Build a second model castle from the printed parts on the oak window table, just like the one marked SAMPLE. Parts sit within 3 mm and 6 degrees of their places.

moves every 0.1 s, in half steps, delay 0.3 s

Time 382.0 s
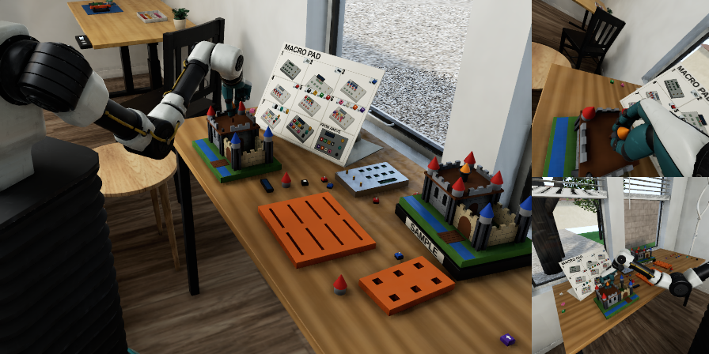C530 R474645608497600504519497598010t515533624i523557626m506558625r490543556l478542551e425625523

hold
hold
R493500501
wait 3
R496500500
R496502503500498496500
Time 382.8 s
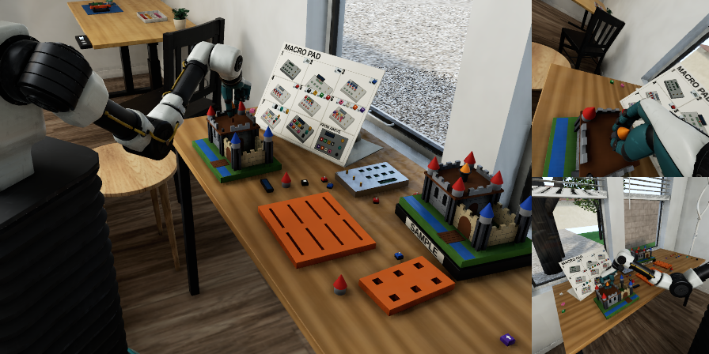C530 R474645609497600504519496598010t515533624i523557625m506558625r490543556l478542551e424625522

R498504504501498494500
R496508503
R495510502
R496512500501500498500
R494512499
R495512497
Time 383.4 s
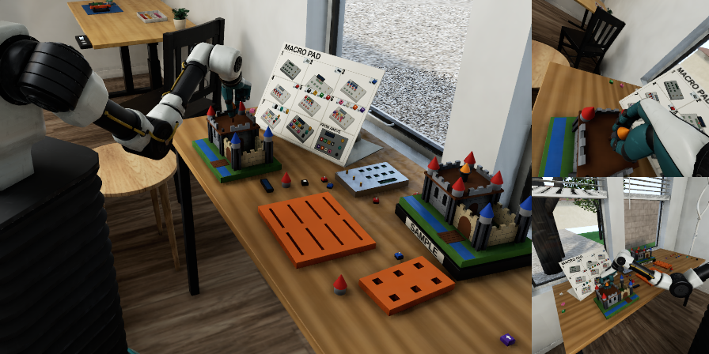C530 R475646610500600505518495598010t515533624i523557625m506558625r490543556l478542551e424625523

R494510499
R496512500
R496512500
R494512499
R494510499
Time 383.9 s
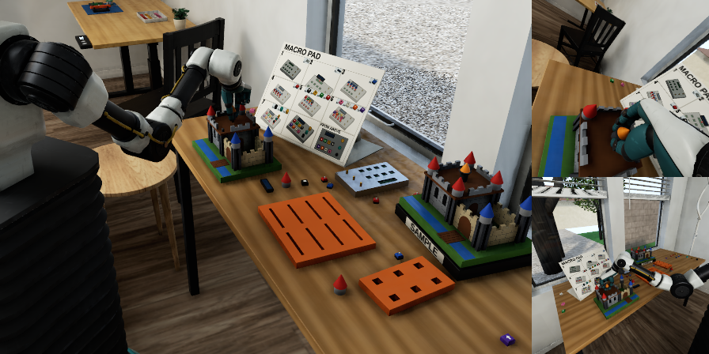C530 R475648610500600505519495598010t515533624i523557625m506558625r490543556l478542551e423626522

R494510499
R496510500
Rt500508498l501500501
R497500496500500500500t500510497m500496498
R496500498i499494498
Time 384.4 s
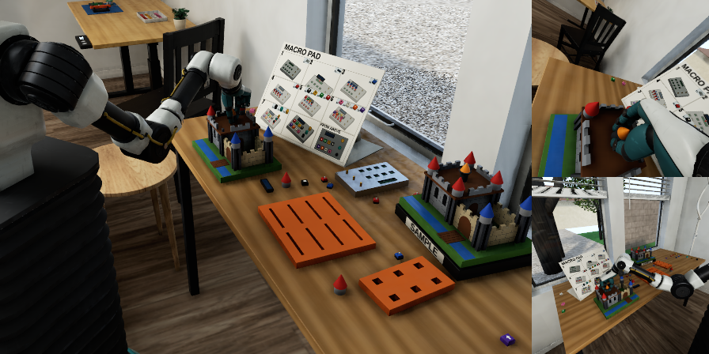C530 R475651610500600505519495598010t515532624i523557625m506558625r490543556l478542551e423627521

hold
Rl500500499
hold
hold
R494500499t500508498i499495498
R494500499498498499500t500503499i500498499m500498499
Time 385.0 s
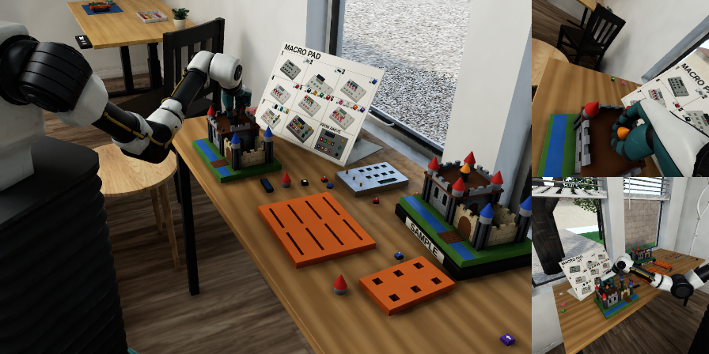C530 R475651610500600505519495598009t515533624i524557625m506558625r490543556l478542551e423627521

Rt500499500i500501500m500501500
Rt500497500i500503500m500503500
R494500499t500496500i500505500m500505500
Rt500487500i500514500m500515500r500498503l501498502
Rt500491500i500514500m500512500r500497504l501498505
Ri500509500r500497504l500499504
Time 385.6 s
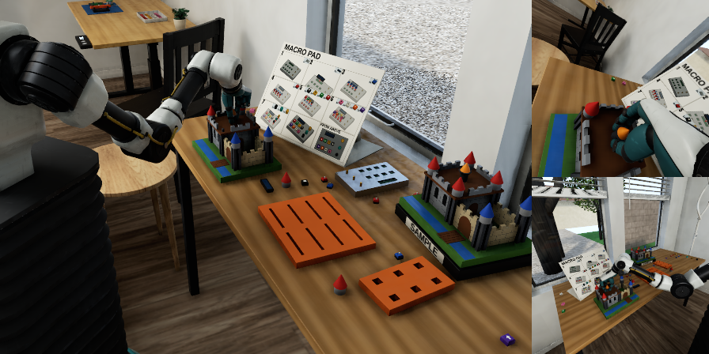C530 R475651610500600505518495598013t515531624i524558625m506559625r490543556l478542551e423627521

Rr500499505l500499506
Rr500500504
R494498499r500501503
R494480499r500500502l500500502
R496458500r500500502
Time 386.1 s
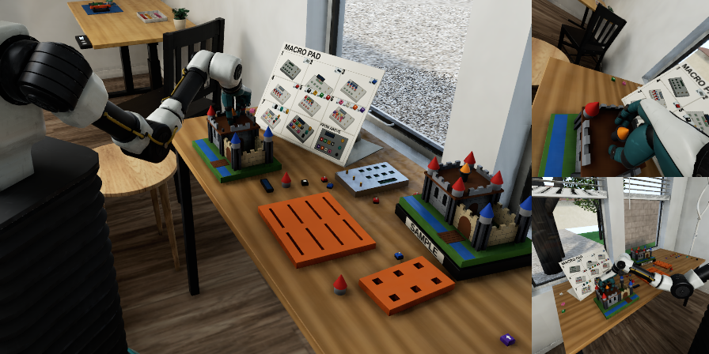C530 R475651610500600505518495598037t515521624i524573625m506572625r490540561l478540556e423627521

R497438496
R501432489
R516440468
R532456445498496499500
R547476425496494498500
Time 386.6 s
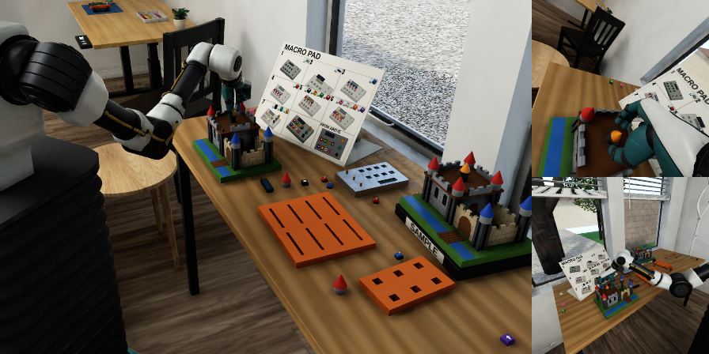C530 R475644609500600505518495598037t515521624i524573625m506573625r490540566l478539560e424625523

R555492413496494498500
R556504410497494501500
R558504411497494501500
R558502411496496500500
R556502410496496500500
